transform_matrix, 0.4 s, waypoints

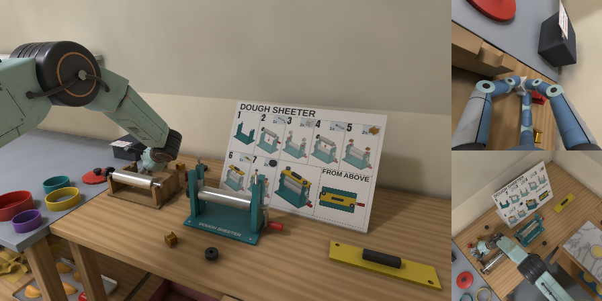R 719 71 34, 53 63 -57, 85 -34 41, 16, tips 0 -21 146, 5 3 146, -18 11 146. Base. Camera -35 -432 448, 89 25 -39, 26 -96 -2
matrix: -0.060 0.846 0.530 0.719 0.700 -0.342 0.626 0.071 0.711 0.409 -0.572 0.034; gripper: 0.016; thumb: 0.000 -0.021 0.146; index: 0.005 0.003 0.146; middle: -0.018 0.011 0.146
base: 0.000 0.000 0.000

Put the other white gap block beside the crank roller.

matrix: -0.060 0.846 0.530 0.719 0.700 -0.343 0.626 0.071 0.711 0.409 -0.572 0.034; gripper: 0.000; thumb: 0.000 -0.014 0.144; index: -0.003 -0.002 0.142; middle: -0.011 0.006 0.143
